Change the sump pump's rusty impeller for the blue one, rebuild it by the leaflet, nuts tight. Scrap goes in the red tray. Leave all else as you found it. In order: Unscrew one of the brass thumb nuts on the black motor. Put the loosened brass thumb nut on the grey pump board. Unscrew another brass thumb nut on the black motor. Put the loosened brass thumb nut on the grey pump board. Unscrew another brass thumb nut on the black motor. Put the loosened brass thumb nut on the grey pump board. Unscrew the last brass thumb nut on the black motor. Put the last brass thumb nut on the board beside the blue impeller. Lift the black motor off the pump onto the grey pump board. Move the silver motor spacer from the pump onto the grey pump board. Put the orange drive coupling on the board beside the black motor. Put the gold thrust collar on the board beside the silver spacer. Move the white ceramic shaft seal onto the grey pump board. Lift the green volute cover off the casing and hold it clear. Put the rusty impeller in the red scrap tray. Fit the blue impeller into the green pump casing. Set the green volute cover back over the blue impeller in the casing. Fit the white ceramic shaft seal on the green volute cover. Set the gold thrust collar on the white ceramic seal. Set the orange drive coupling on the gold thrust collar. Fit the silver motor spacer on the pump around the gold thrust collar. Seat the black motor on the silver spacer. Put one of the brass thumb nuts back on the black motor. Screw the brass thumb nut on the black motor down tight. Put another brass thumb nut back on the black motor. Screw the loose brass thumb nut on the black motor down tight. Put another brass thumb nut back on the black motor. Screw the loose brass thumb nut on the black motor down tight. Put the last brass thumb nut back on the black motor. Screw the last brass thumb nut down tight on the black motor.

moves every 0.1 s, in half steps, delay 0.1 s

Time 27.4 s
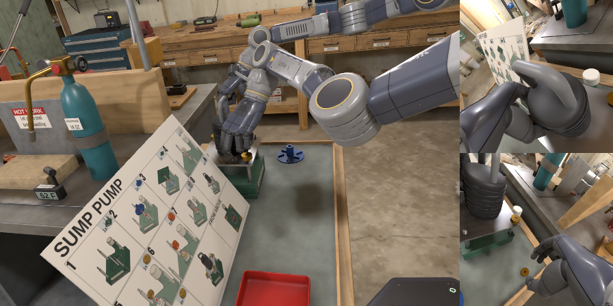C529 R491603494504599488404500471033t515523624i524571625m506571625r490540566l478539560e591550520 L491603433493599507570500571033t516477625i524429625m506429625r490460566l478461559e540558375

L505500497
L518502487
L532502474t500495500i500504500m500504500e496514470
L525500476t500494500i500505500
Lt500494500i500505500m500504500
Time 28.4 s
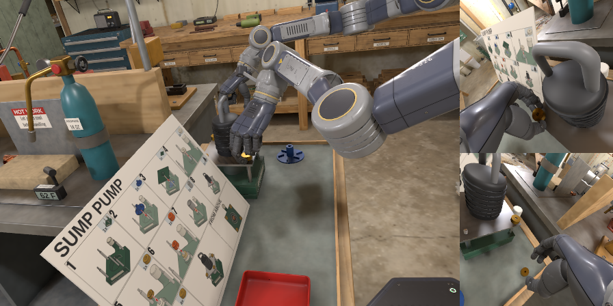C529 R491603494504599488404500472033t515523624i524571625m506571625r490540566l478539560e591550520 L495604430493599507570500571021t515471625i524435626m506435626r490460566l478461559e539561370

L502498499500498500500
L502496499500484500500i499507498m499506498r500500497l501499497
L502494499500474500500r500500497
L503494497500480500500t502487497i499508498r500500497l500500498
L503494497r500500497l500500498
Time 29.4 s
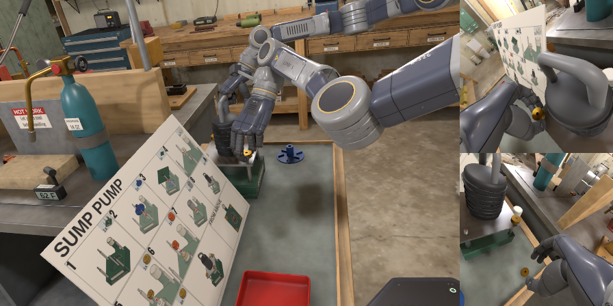C529 R491603494504599488404500472033t515523624i524571625m506571625r490540566l478539560e591550520 L496602430492599506560500580019t515469624i524436625m506435625r490459558l478459553e540559374

L503478497500502500500t502484495
L507474490500514500500r500499499
R498498491 L513476483500526500500m500507497r499498499
R481490457 L517496476500532500500t502483495i498510497
R462482423 L520518474500534500500e496524441
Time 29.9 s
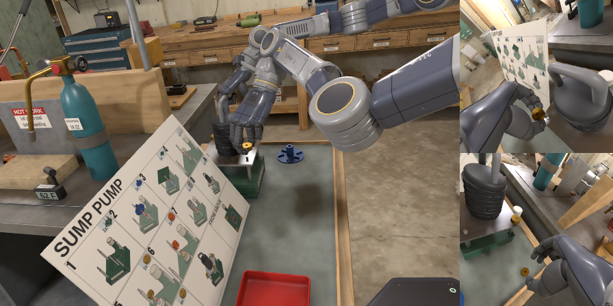C529 R491603494504599488404500472033t515523624i524571625m506571625r490540566l478539560e591550520 L497596428493599507568500574019t515469624i524436625m506435625r490458556l478458551e538559370

R451478407 L520530474500536500500t502482494m500508497e500526440
R450478407 L519532476500536500500e504526441
R449480409 L519532478500534500500
R456480415e434480461 L518532480500534500500t501481494
R475486447 L518534482502536501500
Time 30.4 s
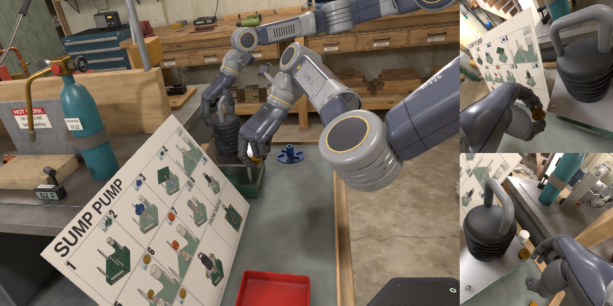C529 R478598470504599489404501471033t515523624i524571625m506571625r490540566l478539560e574546512 L502604422495599509588500547019t515469624i524436625m506436624r490457556l478458551e539566354

R493494481 L515536483502536501500
L515536483500534500500
L515536483500534500500e515512448
L513536485500534500500
L510536486500534500500
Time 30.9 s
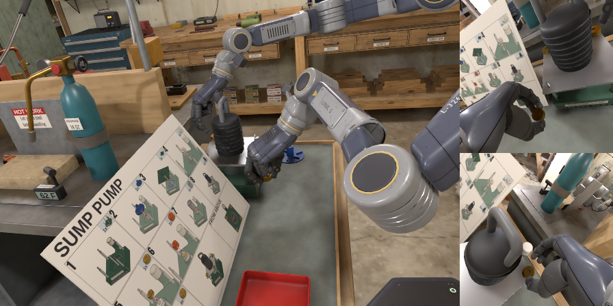C529 R474597464504599488404500472033t515523624i524571625m506571625r490540566l478539560e569544509 L506614418498599510599500515018t515469624i524436625m506436625r490457556l478458551e543572339

L510538488500536500500
L510540488500534500500
L508540492500530500500e514500466
L505540495500524500500e509498476
L503524497502514501500
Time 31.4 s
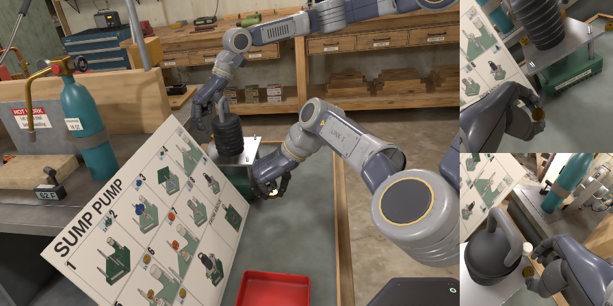C529 R474597464504599488404500472033t515523624i524571625m506571625r490540566l478539560e569544509 L508626415502600510598500480018t515469624i524436625m506436625r490457556l478458551e548574326

hold
L501498498500500500500
hold
R502500501 L502500499
R499512510 L502506499
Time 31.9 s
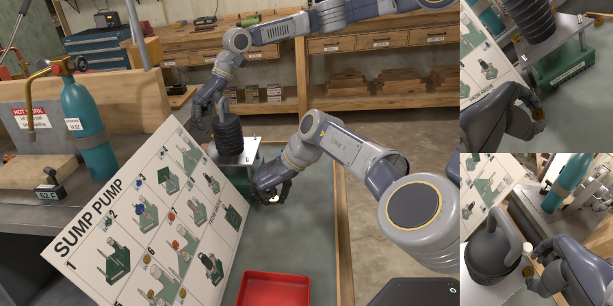C529 R474597464504599488404500472033t515523624i524571625m506571625r490540566l478539560e569544509 L508629415502599510597500476018t515469624i524436625m506435625r490457556l478458551e549574325

R496526520 L502514499
R493532525500502500500 L500514500
R497530526 L500510500t502486496i499508498m500506498
R519516520 L502506499t501495499i500503499m500502499
R540504507 Lt500501500i500499500m500499500
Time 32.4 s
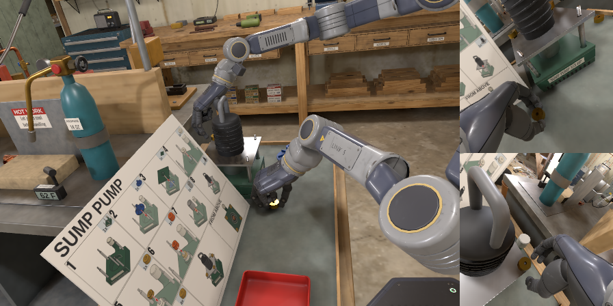C529 R474604470504599488404500472033t515523624i524571625m506571625r490540566l478539560e571549510 L508632415502599510597500477019t515470624i524436625m506435625r490457556l478458551e550575326

R544498463e520496516 Lt500502500i500498500m500498500
R531498419e490490497 L502498499t500503500i500497500m500497500
R485500413i501489499e454494466 Lt500504500i500496500m500496500
R443500444i500489499e433500444 L502492494t500504500r500501502l500501501
R437498517i500498500m501496500e455498460 L502472492500504500500t500511500i500489500m500489500r501504503l501503503
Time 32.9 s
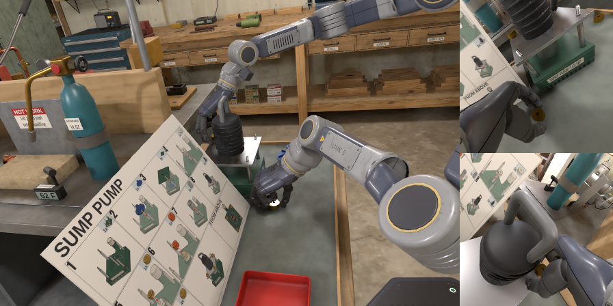C529 R475604458504599488404500473034t515522624i524571625m506573625r490540566l478539560e570547509 L508632415502599510597500477028t514474624i524431625m506431625r490457556l478458551e550576326

R467500572i500501500 L502446492500508500500t500518500i500482500m500481500r500501505l500501504
R523498581t495503500 L506428479498514501500t500524500i500477500m500476500r500501504l500501503e485462467
R566496562t484506500m500501500 L510418465495522503500t501519500i500483500r500499505l500499504e487450451
R565498489t488507499m500501500 L513418454493526502500l501501504e497448437
R538500425t498502500 L517422440496526501500r500500503e507446431
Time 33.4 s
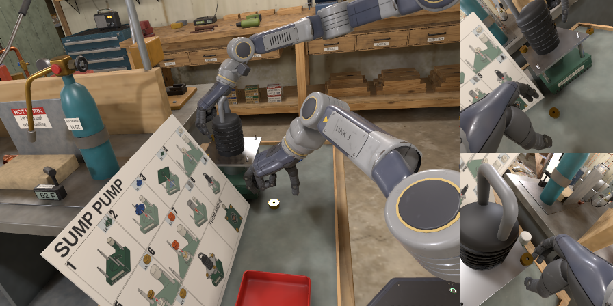C529 R477604470503599488404500473036t515522624i524576626m506571625r490540566l478539560e572548510 L510615409502600508593501464081t515501625i524405626m506405625r490459563l478460557e547568318

R487500413t501500500i501491499 L518422430496526501500r500500502l501501502e514444429
R445500443i500489499m501494499 L518422428495526503500e517440432
R439498518i500498500 L517422432495526503500r500501501e522438436
R467498574m500499500 L515424440496526501500e530438438
R522498583 L516424444496526501500
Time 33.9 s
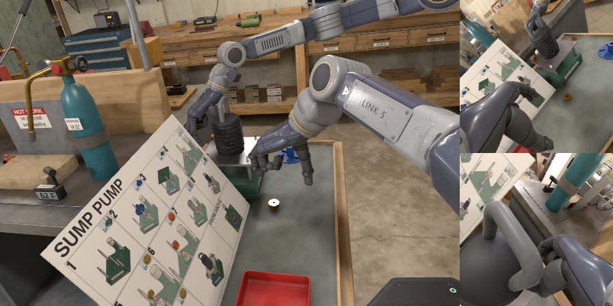C529 R469604461505599488404501472036t530519624i524570625m506571625r490540566l478539560e565548504 L514591388501600503580501440084t515503625i524404626m506404625r490460566l479461559e554549295

R565498564i500501500 L515428448496524501500
R566498494t486507499 L510456472496516501500
R539500428t497502500e501496502 L505486491
R486502417i501489499e457492469 L502498494
R444502442t502499500i500489499e432494445
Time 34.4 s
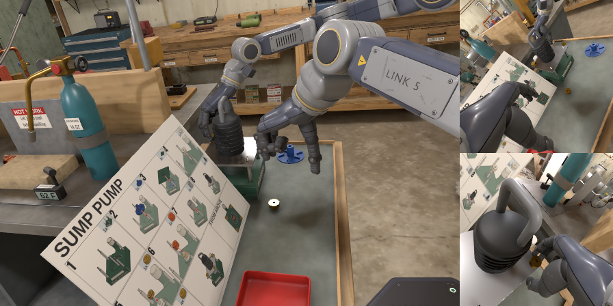C529 R477604460503599488404500473035t514523624i524572625m506574626r490540566l478539560e570548509 L516582382500600500572500430084t515503625i524404626m506404625r490460566l479461559e559542289

R439496518i500498500m501496499
R469496574m500499500
R523498581t495503500i500502500
R566498562t484505500e566504554
R566498494t486508499e546500536
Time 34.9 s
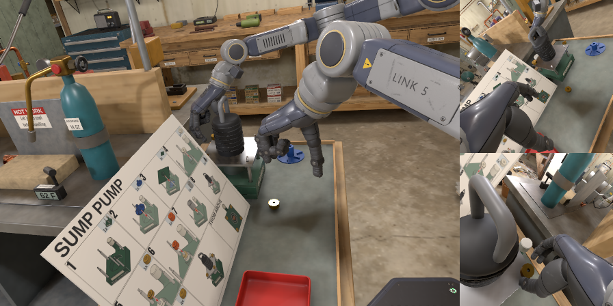C529 R473604468504599489404500473036t520519625i524571625m506571625r490540566l478539560e568549506 L516582380500600500572500431084t515503625i524404626m506404625r490460566l479461559e560542288

R539498430t497502499e501496502
R486500417t501500500i500489499e459494470
R445500443i499489499e434498446
R439496516i500497500e455500460
R467500572i500501500e490500491
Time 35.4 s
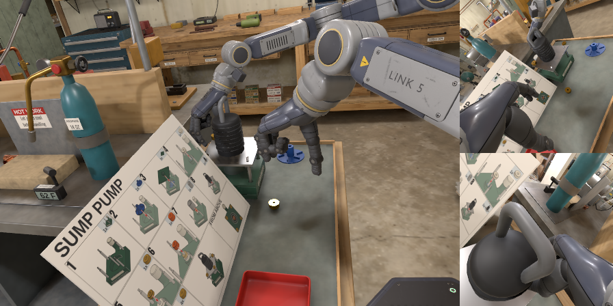C529 R470604459505599488404501472035t519521625i523569625m506571626r490540566l478539560e564548504 L516582380500600500572500431084t515503625i524404626m506404625r490460566l479461559e560542289

R522500583
R567498565
R566498496t485506499
R539500428t496502499
R487502415t500501500i501490500e457494469
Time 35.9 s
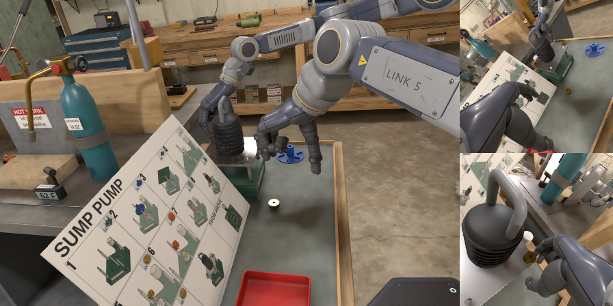C529 R478603465502599489403499474040t514523624i523580626m505576626r490540566l478539560e573549511 L516582382500600500572500431084t515503625i524404626m506404625r490460566l479461559e559542289

R444500441t501499500i500488499e432488447
R439496516t501499500i500497500m501496499
R469498574i500501500m500499500
R522500583
R567500565t485504500m500501500e566504554
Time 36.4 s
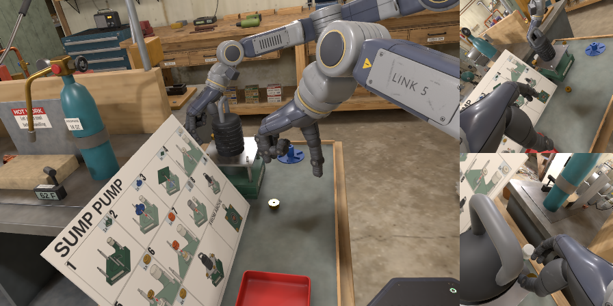C529 R470604463505599488404501472038t532517624i524570625m506571625r490540566l478539560e565548504 L516582379500600500572500431084t515503625i524404626m506404625r490460566l479461559e560542288

R568498496t485508499
R539498428t497502500
R487500415i501490499
R444500441t502499500i500488498m501495499
R437496516i500497499m500496499
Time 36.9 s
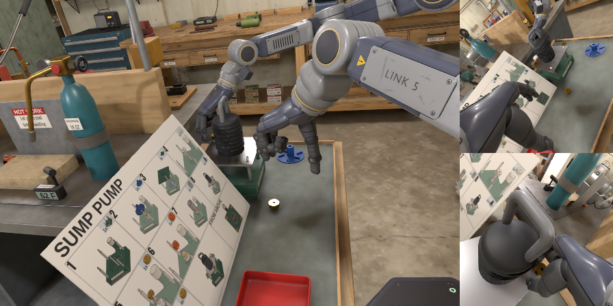C529 R475604459504599488404500473034t514523624i523571625m506573626r490540566l478539560e570549509 L516582381500600500572500431084t515503625i524404626m506404625r490460566l479461559e559542289

R467500574i500501500m500499500e490498491
R525500582e535502531
R567500565t483504500e566506554
R565500498e546508534
R539500428t497502500e502502501
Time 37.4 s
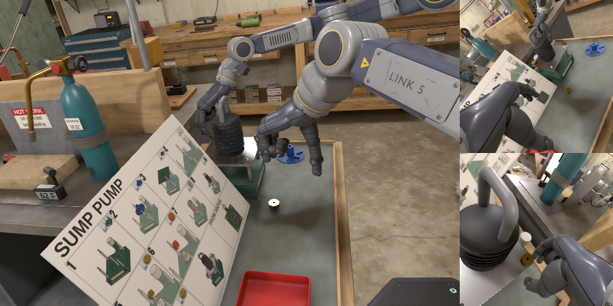C529 R478603469502599489404499474038t514523624i523580626m506571625r490540566l478539560e574550511 L516582382500600500572500431084t515503625i524404626m506404625r490460566l479461559e559542289

R487500415t501500500i501491499e457494469
R444500442i501489499e434490448
R437494517i500497500m500496499
R469498574i500500501
R525500582m500499500
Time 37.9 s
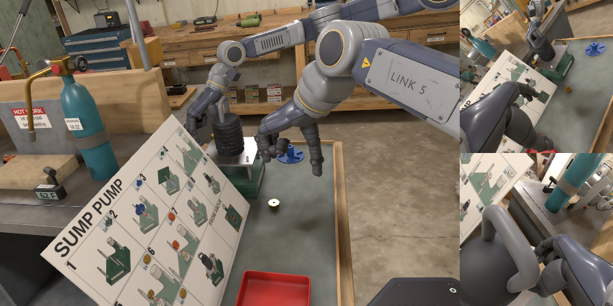C529 R469603461505599488404501472036t530519624i524570625m506571625r490540566l478539560e565549504 L516582380500600500572500431084t515503625i524404626m506404625r490460566l479461559e560542288

R567500565t483504500i500501500m500501500
R565500498t484506499m500501500e546502536
R539500428t497502500e501496502
R487500415t501500500i501490499e457492469
R444500447i500490499m501493499e434492448
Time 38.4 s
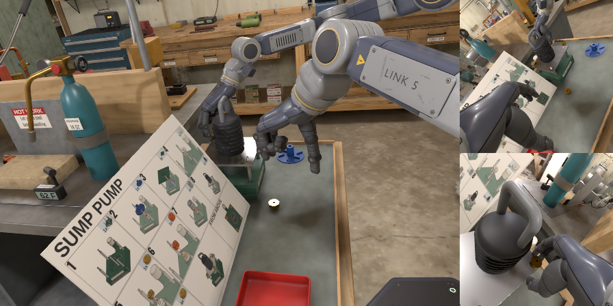C529 R477604460504599488404500473035t514523624i524572626m506574626r490540566l478539560e570549509 L516581382500600500572500431084t515503625i524404626m506404625r490460566l479461559e559542289

R438496520i500498500
R463500573i500501500
R503502576
R531504559
R524502540t480507500
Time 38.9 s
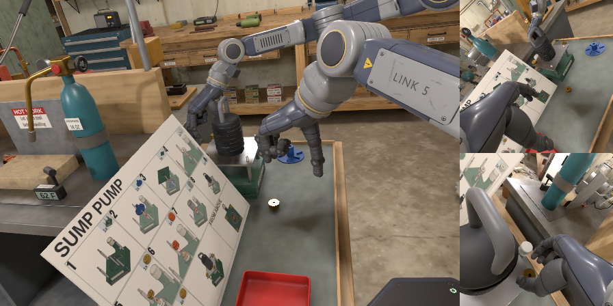C529 R471603469504599489404500473037t519519625i524571625m506571625r490540566l478539560e569550507 L516581380500600500572500431084t515503625i524404626m506404625r490460566l479461559e559542289

Rt494504499
Rt499501500
Rt502500500
Rt502499500
hold
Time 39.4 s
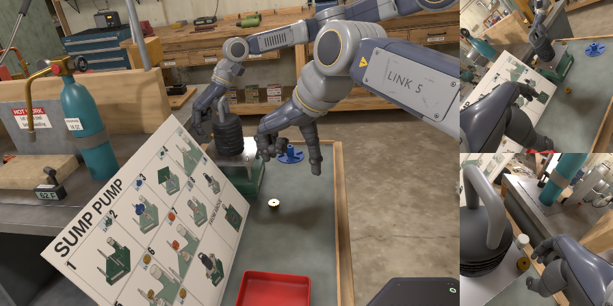C529 R472603469504599489404500472033t514523624i524571625m506571625r490540566l478539560e570550508 L516582381500600500572500431084t515503625i524404626m506404625r490460566l479461559e559542289

R507500490
R515502469e498496499
R516502465t500505500i500495500m500495500e498496499
R510498480e498498499 L502500499
Ri500495500m500495500
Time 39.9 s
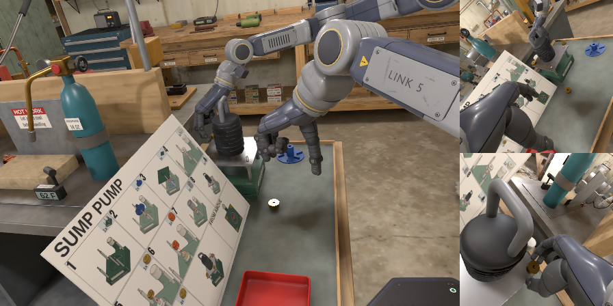C529 R475604464504599489404500472026t515526624i524567625m506567625r490540566l478539560e570549508 L516582381500600500572500431084t515503625i524404626m506404625r490460566l479461559e560542289

Rt500504500i500495500m500495500
Ri500495500m500495500
Rt500499500i500495500m500501500
Rt500503499i499498499m500498499
Rt501512497i499496498m500494497r500501498l501501498
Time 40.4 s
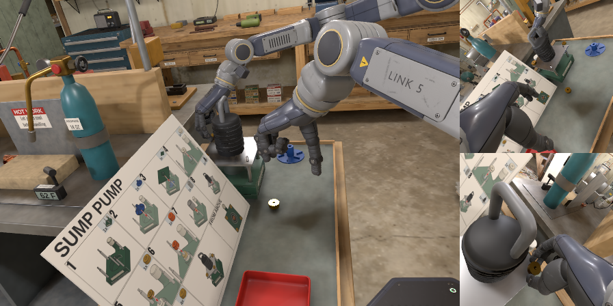C529 R475604464504599489404500472022t515527624i524563626m506565626r490540566l478539560e570549508 L516582381500600500572500431084t515503625i524404626m506404625r490460566l479461559e559542289

R502498501500492500500t501515496i499494498m500491497r500500497
R502494501500476500500r500500497l501501497
R502492499500474500500r500500497
R502494499r500500497l500500498
R502494499r500500497l500500498
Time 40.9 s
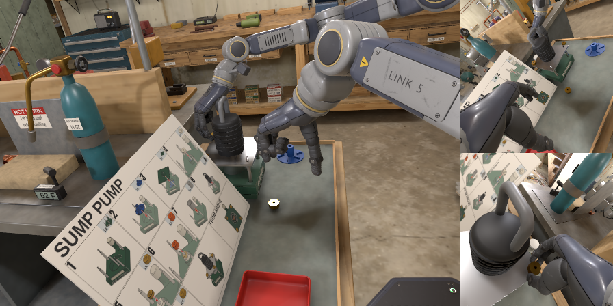C529 R475603464505599489409501459019t515529624i524562625m506564625r490540562l479540556e569550507 L516582381500600500572500431084t515503625i524404626m506404625r490460566l479461559e559542289

hold
R502492501r500501497l500501498
R502490501
R502486501r500501497l500501498
R502480501
